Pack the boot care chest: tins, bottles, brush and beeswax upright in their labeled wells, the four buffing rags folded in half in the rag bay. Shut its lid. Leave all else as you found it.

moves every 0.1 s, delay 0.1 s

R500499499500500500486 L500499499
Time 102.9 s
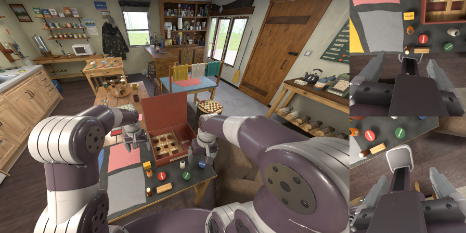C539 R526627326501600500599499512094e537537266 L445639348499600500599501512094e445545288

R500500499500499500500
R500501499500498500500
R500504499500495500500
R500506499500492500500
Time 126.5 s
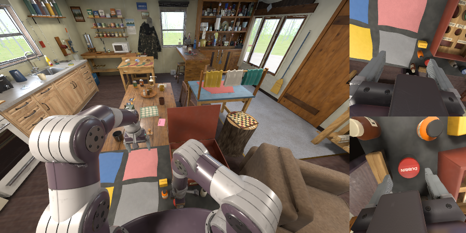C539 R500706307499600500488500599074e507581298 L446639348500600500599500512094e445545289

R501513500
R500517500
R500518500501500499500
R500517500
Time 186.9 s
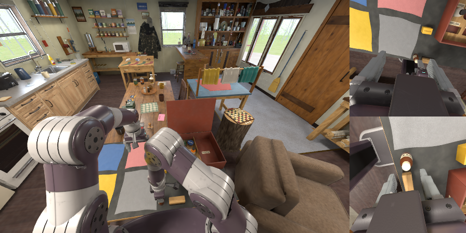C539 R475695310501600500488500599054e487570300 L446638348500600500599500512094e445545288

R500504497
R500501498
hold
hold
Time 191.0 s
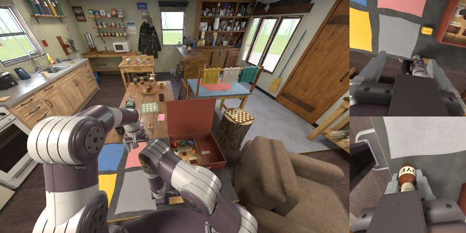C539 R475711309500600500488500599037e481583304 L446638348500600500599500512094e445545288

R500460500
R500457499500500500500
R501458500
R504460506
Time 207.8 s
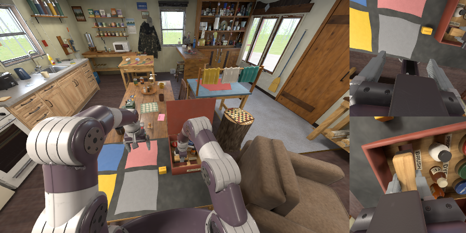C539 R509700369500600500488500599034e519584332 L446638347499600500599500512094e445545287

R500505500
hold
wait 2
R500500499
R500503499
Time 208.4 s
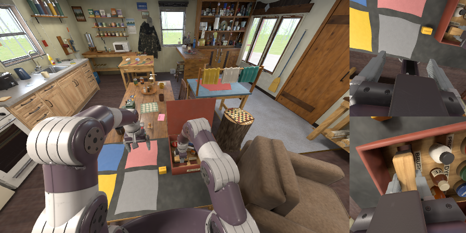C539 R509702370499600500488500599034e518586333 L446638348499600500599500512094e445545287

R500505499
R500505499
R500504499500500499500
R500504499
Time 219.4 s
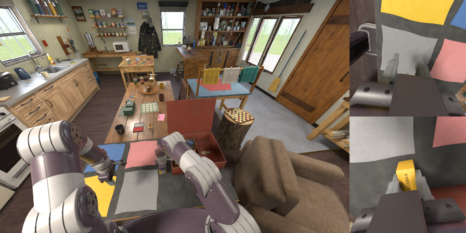C539 R474717358500600500485500599034e495600326 L408677323500600500488500599040e423556295

R501475499
R501465500
R501459500
R501456499
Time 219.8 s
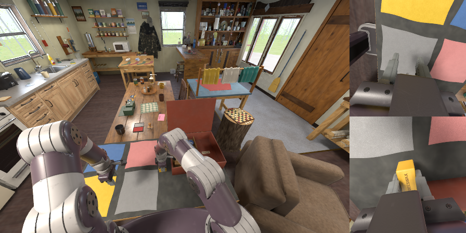C539 R474705358500600500485500599034e497589324 L408677323500600500488500599040e423556295

R502456499
R508458501
R516463504
R528475507
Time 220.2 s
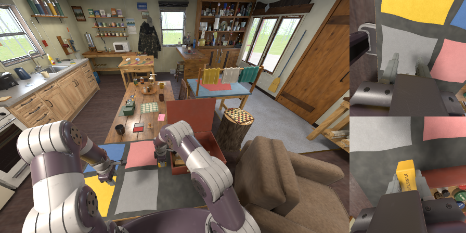C539 R477687359500600500485500599034e502576320 L408677323500600500488500599040e423557295

R538488509500501500500
R543496510
R543498511
R542499511500501500500
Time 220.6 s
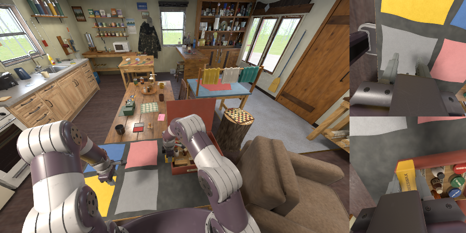C539 R492683362499600500486500599034e512572322 L408677323500600500488500599040e423557295

R543500510
R543500510
R543499511
R542499511500501499500
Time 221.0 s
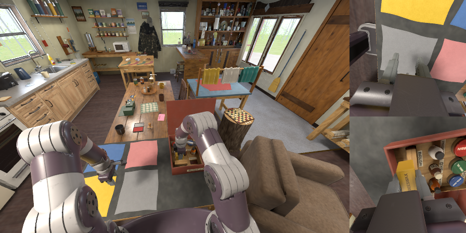C539 R510683367499600500486500599034e522571325 L408677323500600500488500599040e423556295

R542500511
R541505510
R538512509501501500500
R529524507
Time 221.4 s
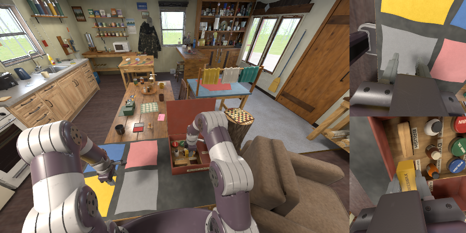C539 R527684371499600499487501599034e532573328 L408677323500600500488500599040e423556295

R519533505
R511533502500500499500
R506527501
R503518500
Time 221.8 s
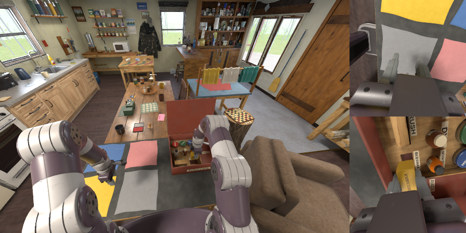C539 R534697373499600499488501599034e535583334 L408677323500600500488500599040e423556295

R502511499
R501504499
L500499499
hold
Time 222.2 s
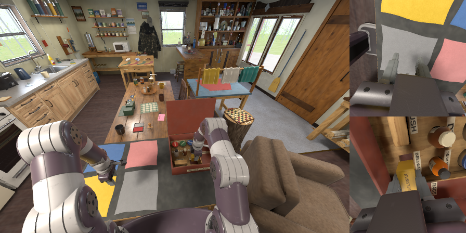C539 R535701373500600500488500599034e535586335 L408677323500600500488500599040e423556295

hold
R500500499
R500503499
R500505498
R501505498
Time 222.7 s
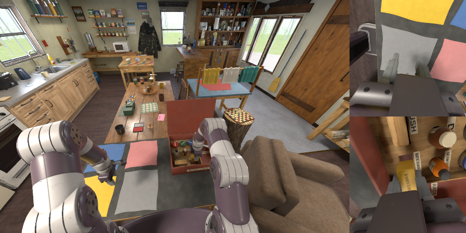C539 R535703373500600500488500599034e535587335 L408677323500600500488500599040e423556295

R501504499
R500504499
R500505499
R500505498
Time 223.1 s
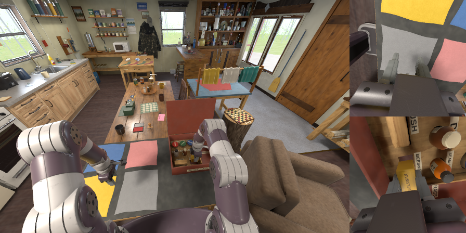C539 R535705373500600500488500599034e535589336 L408677323500600500488500599040e423556295

R501505498
R501504499
R500504499
R500505499
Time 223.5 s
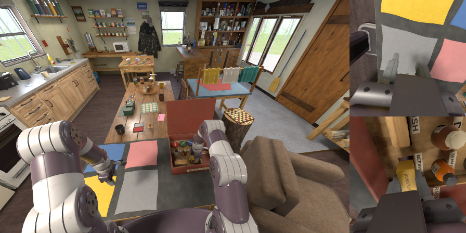C539 R535708373500600500488500599034e535591336 L408677323500600500488500599040e423556295

R500505499
R500505499
R500504500
R501505499
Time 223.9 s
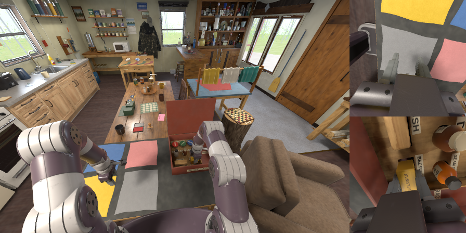C539 R535710373500600500488500599034e535593337 L408677323500600500488500599040e423556295

R501505499
R500505499
R500504499
R500504499
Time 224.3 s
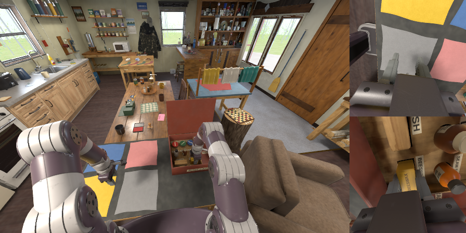C539 R535713373500600500488500599034e535595338 L408677323500600500488500599040e423556295

R500505499
R500505499
R500505499
R501504499
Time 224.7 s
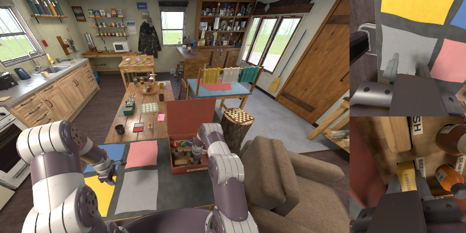C539 R535716373500600500488500599034e535597338 L408677323500600500488500599040e423556295

R501504499
R500499499
hold
hold
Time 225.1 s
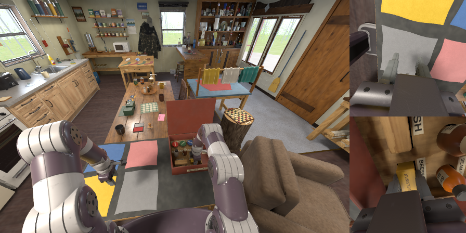C539 R535716373500600500488500599034e535598339 L408677323500600500488500599040e423557295

hold
hold
hold
R501499499500500500518
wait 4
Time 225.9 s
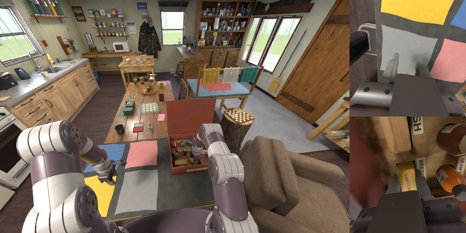C539 R535716373500600500488500599034e535598338 L408677323500600500488500599040e423556295

hold
hold
hold
R500495500 L500501499
R500490500 L500502499
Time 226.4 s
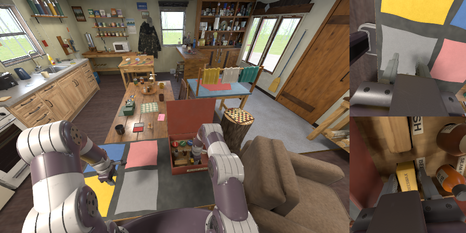C539 R535715373500600500488500599052e535597338 L408677323500600500488500599040e423557295

R500481499 L501504499
R500473498 L501507500
R499463499 L501510500
R496458497500501499500 L501513500500501500500
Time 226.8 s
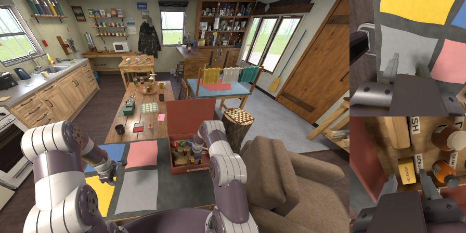C539 R535705373500600500488500599052e535588335 L408680323500600500488500599040e422559297

R485462491 L501513500
R474472484 L500513499
R464484478 L500513500
R460494476 L501513500
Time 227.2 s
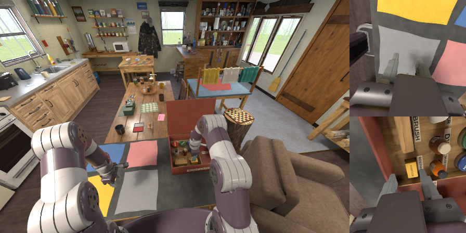C539 R525692368501600501489500599052e529577329 L408686324500600500489500599040e420563301

R459499475500501500500 L501513500
R460500475 L501513500501501500500
R459500475499501501500 L501513500
R459500475499501501500 L501513500
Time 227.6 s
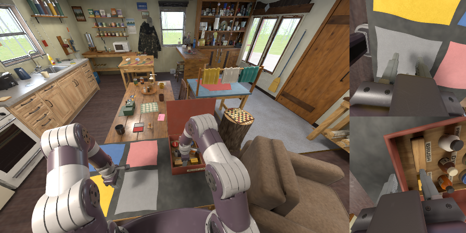C539 R508692358501600501490499599052e517574324 L409692324500600500490500600040e419568305

R459501475 L501513500500500500500
R459501475 L501513501
R459500475500501501500 L502513500
R459500475 L502513500500501500500
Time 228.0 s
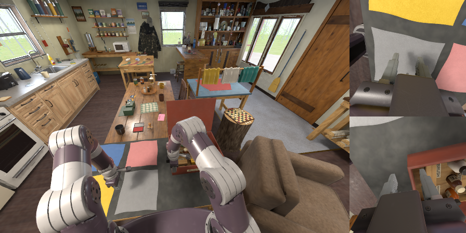C539 R490692348501600501491499600052e506574318 L409698324500600500490500600040e418573308

R459500474 L502513500
R459502474499501501500 L501513500
R461508476 L501512500
R464516478 L501512501
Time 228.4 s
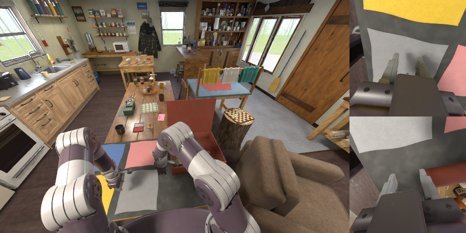C539 R473694338501600501492500600052e495576312 L409704325500600500491500600040e417578311

R470526480 L502513501
R475533482 L502513500500501500500
R481531486 L502511500
R486525490 L501508500
